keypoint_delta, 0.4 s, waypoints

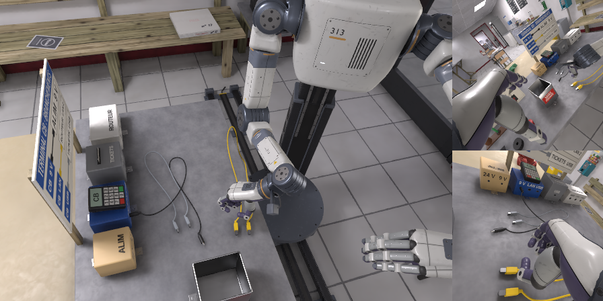R 70 885 472, -19 96 -19, -94 -11 34, 11, tips 17 29 106, 17 66 108, 7 44 74, -10 40 66, -22 39 60. L 358 595 243, -30 94 17, 93 33 -15, 96, tips 15 12 123, 21 -106 124, 4 -106 125, -13 -107 122, -28 -104 102. Base. Camera 1774, 4 77 63, 100 -6 0

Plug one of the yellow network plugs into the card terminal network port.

R593545483463498531471488507t500500500i500500500m500500500r500499499l500500500 L500500500 B500500500
